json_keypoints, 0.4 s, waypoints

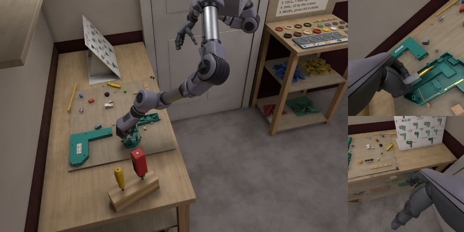R 222 -65 1048, -37 43 -82, 92 6 -39, 96, tips 15 -12 123, 26 105 124, 5 106 125, -16 106 122, -40 102 103. L 277 583 926, 0 0 -100, -81 -58 0, 13, tips 15 -32 124, 22 -60 125, 5 -60 125, -12 -42 56, -28 -40 51. Base. Camera -276 1306 1846, 29 -67 -68, -93 -37 -4
{"right": {"points": [266.9, -116.8, 1147.0, 169.1, -68.0, 1070.8, 275.9, -61.3, 1026.1], "thumb": [15.0, -12.0, 123.1], "index": [25.9, 105.4, 124.4], "middle": [5.0, 106.3, 125.3], "ring": [-16.1, 106.2, 121.7], "little": [-39.7, 102.0, 103.2]}, "left": {"points": [277.1, 583.0, 1045.6, 263.7, 573.0, 925.6, 290.5, 592.2, 925.5], "thumb": [14.9, -31.6, 124.0], "index": [21.6, -59.6, 124.9], "middle": [5.0, -59.6, 125.1], "ring": [-11.7, -42.4, 56.0], "little": [-27.7, -39.8, 51.3]}, "base": [0.0, 0.0, 0.000]}

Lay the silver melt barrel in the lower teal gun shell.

{"right": {"points": [266.9, -116.4, 1147.0, 169.0, -67.5, 1070.8, 275.8, -60.9, 1026.1]}, "left": {"points": [277.2, 583.8, 1083.5, 269.0, 577.8, 963.5, 285.2, 589.4, 963.5], "thumb": [16.8, -47.8, 118.9], "index": [20.6, -51.5, 122.0], "middle": [5.0, -51.7, 121.9], "ring": [-11.6, -42.4, 55.9], "little": [-27.5, -39.9, 51.3]}, "base": [0.1, 0.0, 0.000]}
